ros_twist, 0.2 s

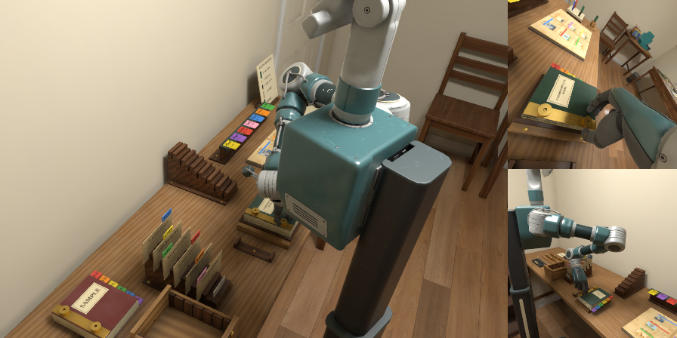R 248 -130 85, 1 0 -100, 9 -100 0, 33, tips 15 23 125, 24 71 125, 7 71 125, -10 40 66, -22 40 59. Base. Camera -296 642 955, 53 -60 -60, -70 -71 9

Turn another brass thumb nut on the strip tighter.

twist: {linear: {x: 0.000, y: 0.003, z: -0.029}, angular: {x: 0.00, y: 0.00, z: 0.00}}
gripper: {position: 0.025}
thumb: {thumb_x: 0.000, thumb_y: 0.024, thumb_z: 0.000}
index: {index_x: 0.000, index_y: -0.027, index_z: 0.000}
middle: {middle_x: 0.000, middle_y: -0.024, middle_z: 0.000}
ring: {ring_x: 0.000, ring_y: 0.000, ring_z: 0.000}
little: {little_x: 0.000, little_y: 0.000, little_z: 0.000}
cmd_vel: {linear: {x: 0.000, y: 0.000}, angular: {z: 0.00}}
